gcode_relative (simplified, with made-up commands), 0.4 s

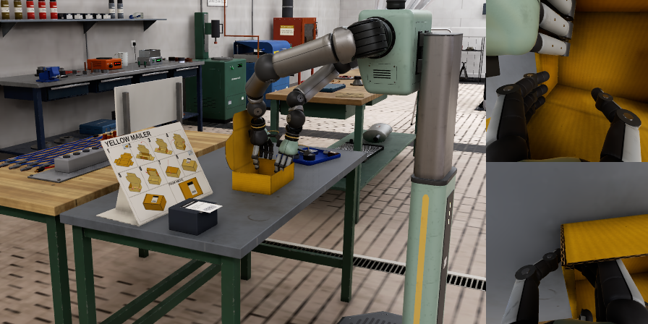R 511 -111 24, 18 7 -98, -5 100 6, 7, tips 0 -13 144, 23 11 146, 0 12 146, -23 13 147. L 586 -51 85, 4 -28 -96, -6 96 -29, 71, tips 0 49 145, 23 -36 148, 0 -39 147, -23 -44 147. Base. Camera -502 2035 661, 48 -85 -24, -87 -49 0

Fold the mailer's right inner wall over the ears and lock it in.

T1 G91 G1 X0.0 Y0.0 Z0.0 A0.0 B0.0 C0.0 S13.1
T1 M100 (thumb) 0.0 -2.6 1.1
T1 M100 (index) 0.0 2.8 0.7
T1 M100 (middle) 0.0 0.8 1.2
T1 M100 (ring) 0.0 -1.3 0.1
T2 G91 G1 X-0.2 Y-0.3 Z2.0 A0.0 B0.0 C0.0 S78.8
T2 M100 (index) 0.0 -14.4 -1.1
T2 M100 (middle) 0.0 -8.6 -0.4
T2 M100 (ring) 0.0 -1.5 0.0
